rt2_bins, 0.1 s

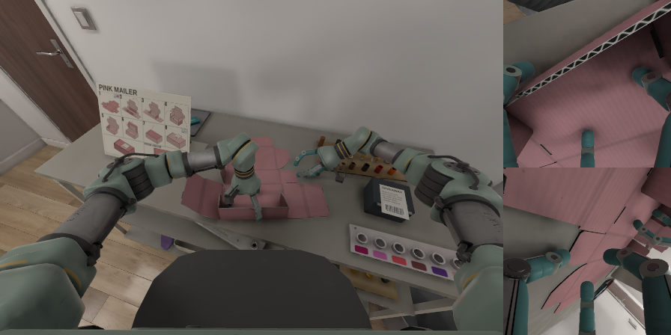R 587 -192 41, -1 77 -64, -1 64 77, 45, tips 0 -31 147, 26 15 147, -26 15 147. L 454 11 21, -10 -7 -99, 1 100 -7, 117, tips 0 65 147, 65 -34 145, -54 -30 147. Base. Head 0 49. Camera 100 -2 616, 66 0 -75, 0 -100 0

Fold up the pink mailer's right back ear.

0 129 130 127 128 128 128 173 128 128 128 128 128 128 128 128 128 128 128 128 128 128 128 40 128 128 128 128 128 128 128 128 128 128 128 128 128 128
